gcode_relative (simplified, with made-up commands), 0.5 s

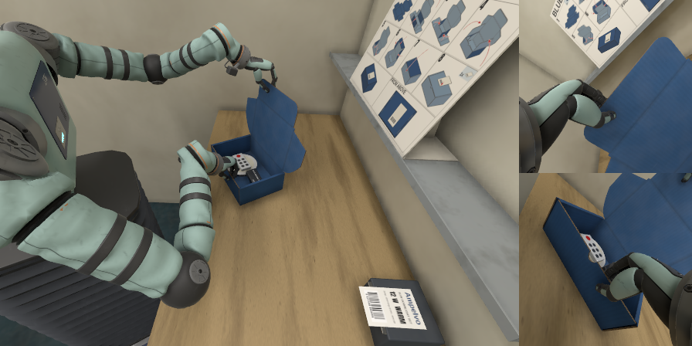R 435 -45 863, 13 5 -99, 93 34 14, 0, tips 14 36 102, 18 48 104, 4 44 104. L 628 50 1093, 31 -6 -95, -93 20 -32, 0, tips 14 -34 103, 18 -46 104, 5 -43 105. Base. Camera 238 -569 1405, 37 63 -68, 87 -48 3

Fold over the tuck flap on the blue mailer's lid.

T1 G91 G1 X-0.3 Y-0.5 Z-4.6
T1 M100 (index) 0.2 -1.6 -0.7
T1 M100 (middle) -0.4 -1.8 -0.8
T2 M100 (thumb) -0.4 0.0 1.2
